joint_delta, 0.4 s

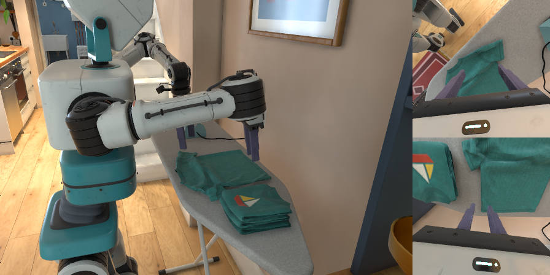R joints 102 14 -100 83 -87 80 -105, 527 -22 997, 18 2 -98, 9 99 3, 37. L joints 118 48 -112 133 96 -76 50, 350 176 990, 12 0 -99, 52 85 7, 100. Torso joints 389. Base. Camera 85 -860 1434, 29 88 -38, 95 -30 2

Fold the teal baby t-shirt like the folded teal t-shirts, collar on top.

R478473497417488484400500 L480434497504470525730514 B500500500
